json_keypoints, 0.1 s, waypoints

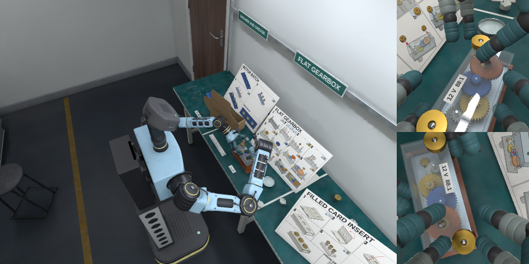R 552 -54 103, 11 40 -91, 97 -25 0, 28, tips 19 -23 130, 19 21 130, -19 21 131, -19 -20 131. L 535 17 88, 37 -76 -53, -90 -44 0, 75, tips 19 45 131, 19 -46 131, -19 -41 132, -19 39 132. Base. Camera -24 -658 1259, 24 60 -76, 91 -42 -4
{"right": {"points": [539.2, -101.7, 212.6, 529.0, -47.8, 103.2, 575.3, -59.7, 103.4], "thumb": [18.5, -23.3, 130.5], "index": [18.6, 20.7, 129.8], "middle": [-18.6, 20.6, 131.0], "ring": [-18.6, -19.8, 130.7]}, "left": {"points": [489.8, 108.7, 151.9, 492.1, -3.5, 88.1, 577.4, 38.3, 88.5], "thumb": [19.0, 45.4, 131.5], "index": [18.6, -45.8, 131.2], "middle": [-18.6, -40.7, 131.6], "ring": [-18.6, 38.9, 132.2]}, "base": [0.0, 0.0, 0.000]}

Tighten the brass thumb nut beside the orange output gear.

{"right": {"points": [565.0, -99.6, 212.0, 518.8, -67.1, 103.3, 562.2, -42.9, 103.4], "thumb": [18.5, -23.9, 131.0], "index": [18.6, 22.7, 130.6], "middle": [-18.6, 20.9, 131.0], "ring": [-18.6, -22.0, 130.7]}, "left": {"points": [489.0, 109.0, 151.7, 491.2, -3.4, 88.2, 576.5, 38.2, 88.5], "thumb": [19.0, 45.6, 131.4], "index": [18.6, -45.6, 131.2], "middle": [-18.6, -26.4, 130.8], "ring": [-18.6, 24.7, 131.0]}, "base": [-0.1, -0.2, -0.001]}
